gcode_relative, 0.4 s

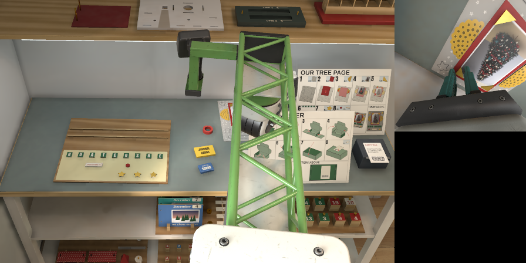R 966 -35 827, 7 1 -100, -81 58 -5, 22. Base. Camera -724 103 2225, 72 5 -69, 10 -99 3

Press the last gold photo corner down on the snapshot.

G91 G1 X-4.9 Y-1.5 Z-0.8 A-0.2 B3.2 C0.0 S21.9
